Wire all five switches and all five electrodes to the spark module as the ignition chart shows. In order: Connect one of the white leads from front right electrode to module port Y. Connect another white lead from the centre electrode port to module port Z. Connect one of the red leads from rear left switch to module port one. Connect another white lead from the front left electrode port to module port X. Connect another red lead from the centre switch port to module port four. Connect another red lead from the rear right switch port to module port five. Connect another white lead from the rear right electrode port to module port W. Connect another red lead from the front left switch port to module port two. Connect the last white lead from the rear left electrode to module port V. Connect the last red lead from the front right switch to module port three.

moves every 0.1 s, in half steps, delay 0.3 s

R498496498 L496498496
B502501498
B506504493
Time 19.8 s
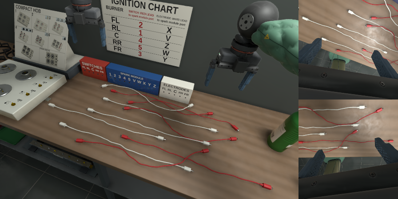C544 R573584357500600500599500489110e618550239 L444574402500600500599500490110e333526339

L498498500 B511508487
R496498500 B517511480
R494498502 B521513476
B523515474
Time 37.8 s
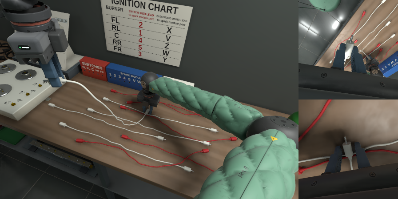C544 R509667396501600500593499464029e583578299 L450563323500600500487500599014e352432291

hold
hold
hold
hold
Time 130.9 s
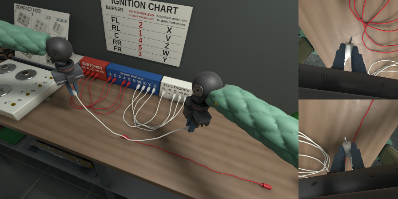C544 R549627348500600500535500406014e612565238 L427627389499600500584501554014e306539368

R473540622502452498500 L602540580502546498500e628542543
R473538624502454498500 L602540582502546498500e630548537
R473540626502454498500 L602542582502546498500e630548529
R475542622504456500500 L600542580504544498500
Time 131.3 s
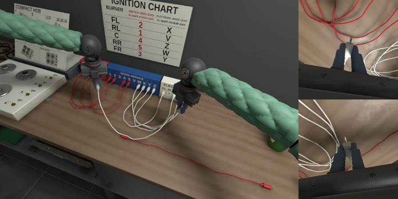C544 R545632372500600500565500424014e607566258 L446632404499600500597501523014e324542375

R476544618504458500500 L598546578504544498500
R480548610502460498500 L590550572502540500500
R486554584502470498500 L564556556502528500500e612562502
R492556560502482500500 L542556542504518498500
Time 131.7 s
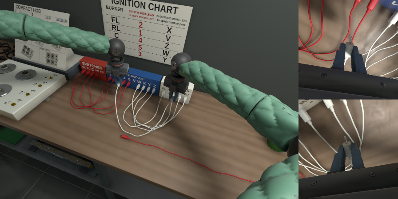C544 R540643403500600500589500454014e592572287 L472643425500600500599500484014e357553382

R500546530502492500500 L518546524504508498500
R500530510 L502532510
R500514500 L496514502
L496504500500500500500
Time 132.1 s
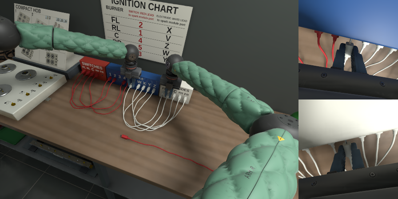C544 R538654417500600500595500469014e584576298 L483654435500600501595500469014e370560382

hold
hold
hold
hold
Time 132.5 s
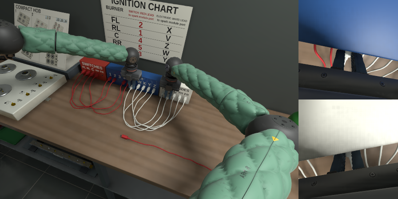C544 R538657418500600501595500469014e583579299 L483657436500600501595500469014e372564382

R498496502 L498496502
R500496504 L500494504
R500496508 L500494508
R502496510 L502496512
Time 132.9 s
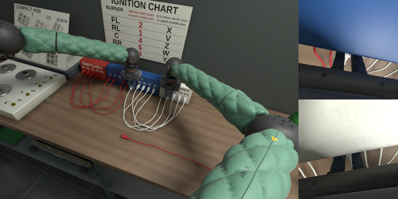C544 R538657418500600501595500469014e583579299 L483657436500600501595500469014e372564382

R504496516 L504498516
R506496522 L504496522
R506496524 L504496526e548518494
R506496524 L504496526
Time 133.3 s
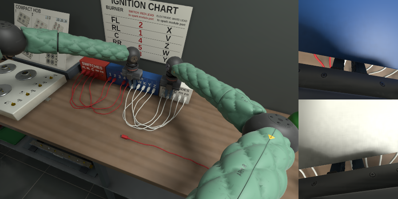C544 R539657421500600501595500469014e581579301 L485657439500600501595500469014e375565382

R504496520 L504498520
R504498518 L504498518
R502498510 L500498510
R498498500 L498498500
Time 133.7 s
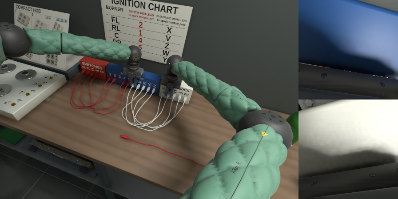C544 R540657423500600499595500469014e578580304 L485657441499600499595500468014e379566381

R498498498 L496498498
hold
hold
R498496502502500498510 L496496502502500498510
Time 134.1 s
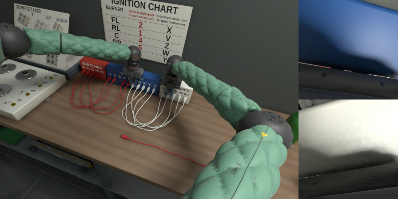C544 R540657423500600500595500469014e579579304 L485657441500600500595500469014e378566381

R498496504502500498505 L498496504502500500505
hold
R498496498502500500500
L496494494
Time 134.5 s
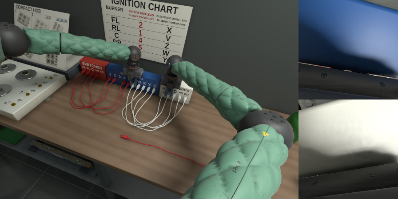C544 R540657423500600500595500469019e579579304 L485657441500600501595500468020e377566381

R496490494 L494490494
R494478494 L494478494
R498464490500502500500 L496466492
R508452476500506500500 L496452480500494498500
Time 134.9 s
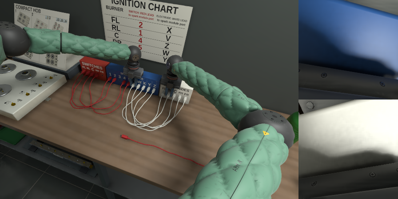C544 R540657423500600501595500469019e580579303 L485657442500600501595500469019e377565381

R524444458500514500509 L496446466500488500514e504480500
R550460428500526500500 L496462446500480500500
R570482402500534500500 L496482428500472500500
R578500392500538500500e554502418 L496500420498468500500e494504498
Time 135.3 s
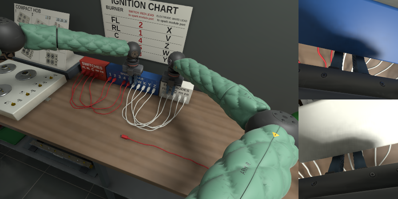C544 R543648419500600501593500464019e584575298 L485648438500600501596500473019e373559382

R580506392498540500500e550500414 L496506420498468500500e502504500
R582510392498542502500e546504410 L492510420498468500500e502508500
R580510392498542502500 L492512420498466500500e498510500
R578510392498540500500 L494510420500466500500e504508500
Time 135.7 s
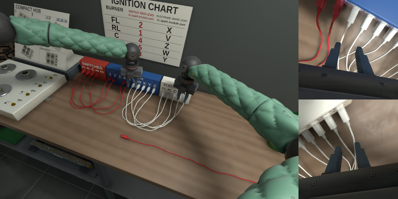C544 R557647400501600502582500443028e596573282 L485647423500600501600500492033e369556382

R578508390500540500500 L494510418500468500500e506508500
R582508388500542500500 L494508418498468500500e508508500
R580508392498540500500 L496508420498468500500e510508500
R580510392498540500500 L496510420500466500500e510508500
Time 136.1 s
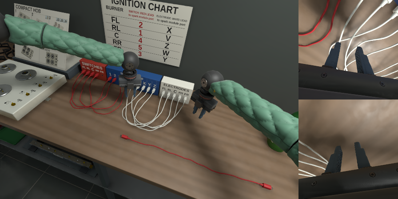C544 R578650373500600501557501418028e609572251 L484650404500600501598500520033e365554382

R580510392500540500500 L494510420500466500500e514508500
R580508392500540500500 L494508422498468500500
R580508390498542500500 L494510420498468500500
R578508392498540500500 L494510420498468500500
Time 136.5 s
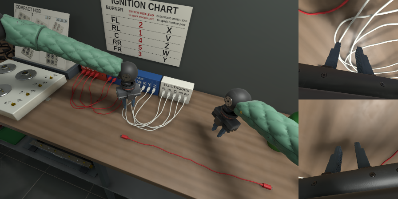C544 R596653350500600501530501405028e614570226 L483652387500600501590500544033e364553382

R578508394500540500500 L494510420500468500500e522508500
R580508392500540500500 L496510420500468498500e524506500
R576508396500538500500 L496508422498468498500
R564506410500534500500 L496506434498472500500
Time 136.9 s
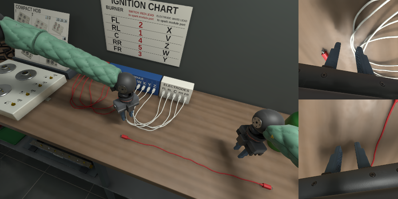C544 R614655326500600500499500400028e614568202 L483655369500600501576500565033e365553382

R552504426500528500500 L496506446500478500500
R534502452498518500500 L496504464500486500500
R522500472498510500500 L496502478500492500500
R508498488500504500500
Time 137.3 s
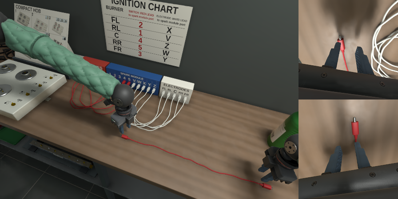C544 R628657308500600500475500403028e613564188 L483657356500600500563500578033e367554382

L498498496498498500500
hold
hold
R496504496 L496506498502494500495
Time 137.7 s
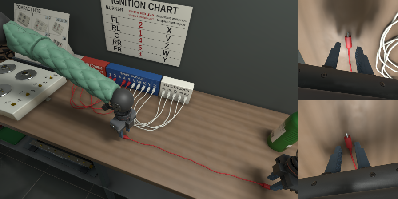C544 R632658303499600500469500405028e611563183 L483658352500600500558500582033e369556382

R496516496 L494518500502488500500
R496530498 L496532500500490500500e516522500
R496536500 L496536502500492500500
R496528500 L496530500500494500500
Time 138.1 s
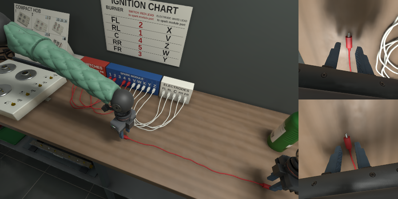C544 R632660302499600500469500405028e611563183 L482660352500600500554500584028e369557382

R496516498500500498500 L496520498
hold
hold
R498494498
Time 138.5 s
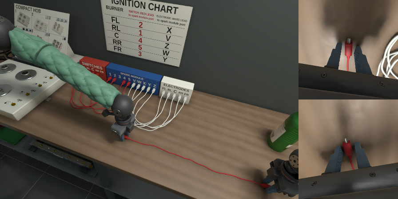C544 R632667302500600500469500405028e612564185 L482667352500600500550500586028e370561382

R498496498500500500472 L498498498500500498472
hold
L498498500500500500500
R498496500
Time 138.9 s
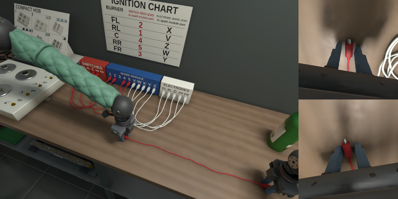C544 R632667302500600500469500405028e612564185 L482667352500600500550500586028e370561382

L498496498
hold
hold
hold
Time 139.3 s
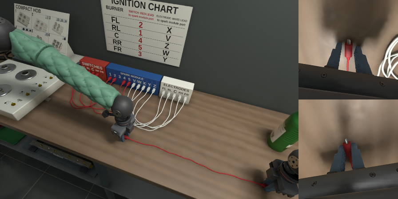C544 R632667302500600500469500405014e612564185 L482667352500600500550500586018e370561382

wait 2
R492482502 L496482500
R484462508500498500500 L492462504500502500500
R466434520500492500500 L486436514500506500500e486466500
R446416534500488500500 L478420524500510500500e480454498
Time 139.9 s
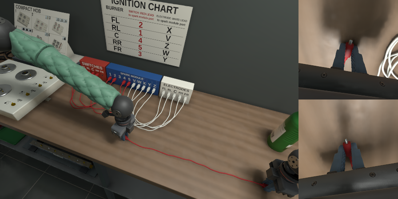C544 R632666303500600500469500405014e612564185 L482666352500600500550500586014e369561382

R422418554500482500500e508506544 L472420536500516500500e468456498
R400432568500478500500e514504568 L466432546500520500500e462468498
R394448576500476500500e512506582 L464450552500520500500e462480498
R388462580500474500500e510516592 L462462554500522500500e466484496
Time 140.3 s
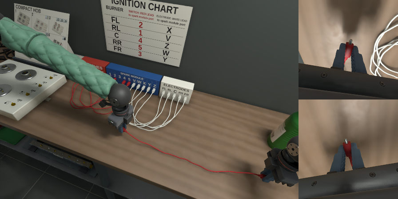C544 R621651310500600500477500403014e612564187 L478651358500600500557500582014e362551382

R386468578500474500500e510512600 L464468554500522500500
R388472576500476500500 L462474552500522500500
R388474578500476500500 L462476552502522500500
R384478578500474502500 L460478554502522500500
